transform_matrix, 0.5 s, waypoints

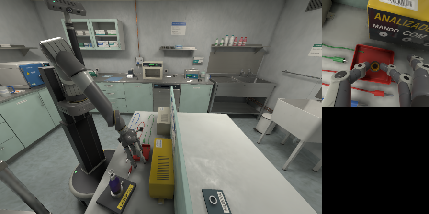R 661 -17 916, 41 21 -89, 57 -82 6, 24, tips 0 -26 175, 30 94 176, 0 21 178, -30 95 176. Base. Camera 1028 -416 1506, -42 78 -46, 88 48 1
matrix: 0.717 0.566 0.407 0.661 0.528 -0.822 0.212 -0.017 0.454 0.063 -0.889 0.916; gripper: 0.024; thumb: 0.000 -0.026 0.175; index: 0.030 0.094 0.176; middle: 0.000 0.021 0.178; ring: -0.030 0.095 0.176
base: 0.000 0.000 0.000

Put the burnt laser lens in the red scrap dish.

matrix: 0.717 0.565 0.408 0.661 0.528 -0.823 0.212 -0.017 0.455 0.063 -0.888 0.912; gripper: 0.032; thumb: 0.000 -0.030 0.175; middle: 0.000 0.025 0.178
